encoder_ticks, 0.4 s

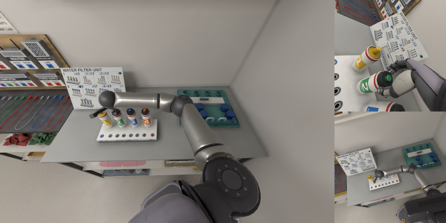R joints 80 23 99 84 -133 -76 63, 603 13 185, 2 0 -100, 100 1 2, 47, tips 12 9 104, 20 69 105, 5 69 105, -8 34 51. Torso joints 771. Base. Head -31 52. Camera 116 -40 678, 53 -32 -78, -51 -86 0
2960,2304,3176,3009,532,1182,2770,47,12,9,104,20,69,105,5,69,105,-8,34,51,771,0,0,2048,1697,2636

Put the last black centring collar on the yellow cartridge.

2990,2309,3188,3018,560,1157,2758,49,13,9,104,20,69,105,5,69,105,-8,34,55,767,0,0,2048,1697,2636
